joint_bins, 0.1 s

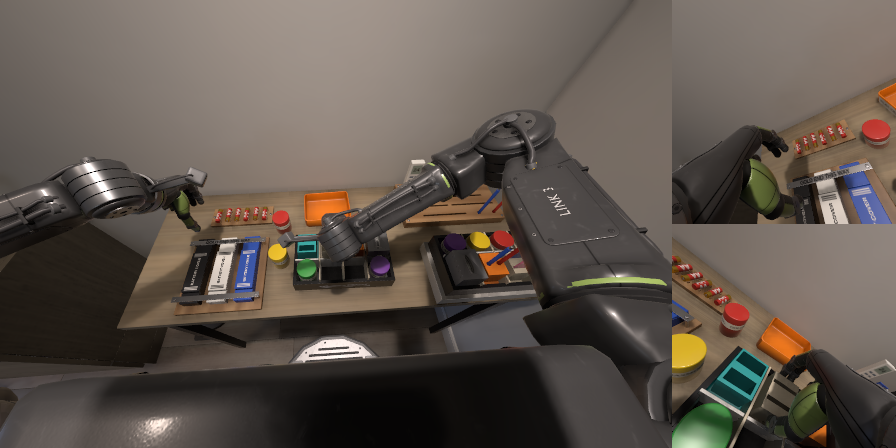R joints 89 14 -120 117 38 -79 120, 402 -6 79, 1 1 -100, 100 -1 1, 51, tips 15 13 124, 24 79 126, 6 79 125, -11 43 56, -22 42 51. L joints 82 76 -86 131 49 -77 76, 427 305 202, 1 0 -100, -96 -26 -1, 63, tips 15 -8 124, 24 -86 126, 7 -86 125, -10 -40 66, -22 -39 60. Torso joints 464. Base. Head -3 56. Camera 94 -2 621, 56 -3 -83, -6 -100 0

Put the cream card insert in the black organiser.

128 128 128 128 128 128 128 95 129 124 129 128 130 129 127 130 129 128 128 128 128 128 128 128 128 128 128 128 128 128 168 128 128 128 128 128 128 128 128 128 128 128 128 128 128 128 128 128 128 128 128 128
